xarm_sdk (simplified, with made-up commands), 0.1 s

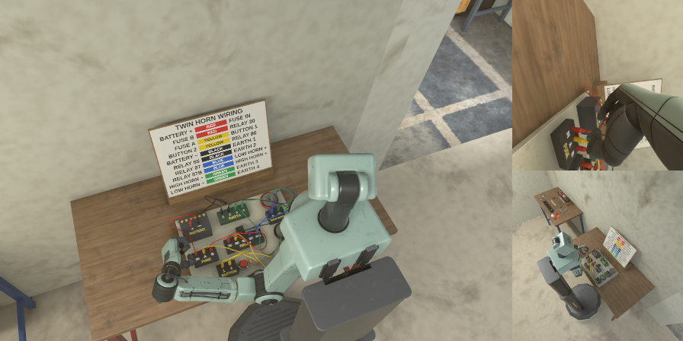R 354 304 111, 22 -67 -71, 96 28 4, 9, tips 22 36 129, 23 77 130, 8 52 90, -14 48 80. Base. Camera -294 327 1574, 51 -22 -83, -35 -93 3
arm.set_servo_cartesian([354.5, 303.9, 110.8, 176.7, 45.1, 103.7])
arm.set_gripper_position(69)
arm.move_thumb(22.4, 36.2, 129.0)
arm.move_index(23.5, 76.9, 130.4)
arm.move_middle(8.1, 52.4, 89.7)
arm.move_ring(-13.6, 48.3, 80.0)
base.move(0.0, 0.0, 0.0)

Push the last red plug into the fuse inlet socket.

arm.set_servo_cartesian([354.8, 304.1, 117.3, 176.9, 44.8, 105.6])
arm.set_gripper_position(141)
arm.move_thumb(22.4, 28.5, 129.0)
arm.move_index(22.5, 84.5, 130.4)
arm.move_middle(8.1, 52.5, 89.9)
arm.move_ring(-13.6, 48.3, 80.1)
base.move(0.1, 0.0, 0.0)
